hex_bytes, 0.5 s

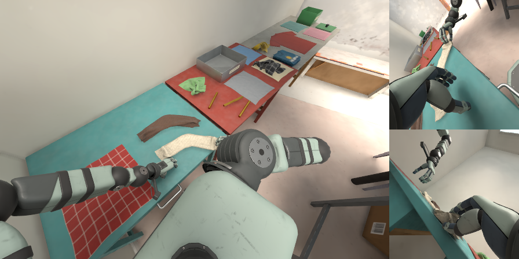R 134 670 316, -81 57 12, -57 -82 7, 13, tips 13 23 105, 17 49 106, 3 50 105, -10 49 103. L -121 639 160, -2 100 0, -69 -1 -72, 59, tips 13 -4 104, 17 -75 105, 3 -75 105, -10 -75 102. Base. Head -52 58. Camera 1491, 0 85 53, 100 0 0

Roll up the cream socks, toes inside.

8047EC812800800800FFF7FD85D7FB8017A47F08007A28027FF7AB7FC800800800800800800458800800800800800800800800800800800800800800800800800
